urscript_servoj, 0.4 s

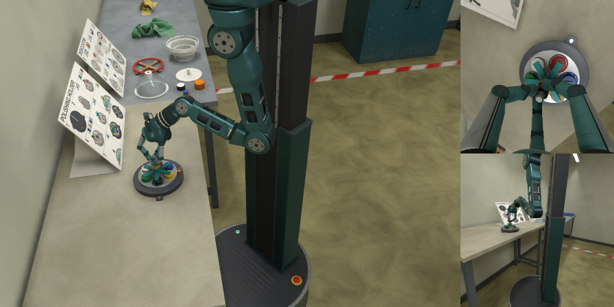R joints 62 -20 133 26 -60 157, 277 -226 103, 29 -13 -95, -72 62 -31, 14, tips 0 -8 147, 16 9 152, -17 10 152. Torso joints 779. Base. Camera 761 757 1018, -50 -57 -65, -73 68 -4
servoj([1.0894, -0.3505, 2.3210, 0.4496, -1.0522, 2.7456])
rq_move(231)
set_thumb([0.000, -0.008, 0.147])
set_index([0.016, 0.009, 0.152])
set_middle([-0.017, 0.010, 0.152])
set_torso([0.779])
set_base([0.000, 0.000, 0.0000])

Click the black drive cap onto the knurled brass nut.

servoj([1.0901, -0.3498, 2.3287, 0.4484, -1.0593, 2.7499])
rq_move(223)
set_thumb([0.000, -0.011, 0.147])
set_index([0.019, 0.010, 0.152])
set_middle([-0.018, 0.011, 0.152])
set_base([0.000, 0.000, 0.0005])
